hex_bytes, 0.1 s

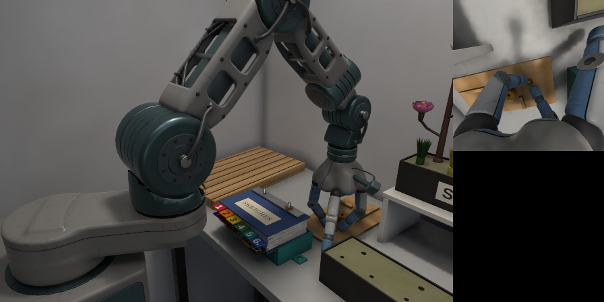R 234 445 674, 0 100 0, -92 0 40, 12, tips 0 -15 158, 124 0 138, 0 16 157, -124 0 138. Base. Camera 471, -1 37 93, 100 2 0

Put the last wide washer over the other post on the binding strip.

800800800800800800F7480084D7FE8008008008007C47FD800800800800800800
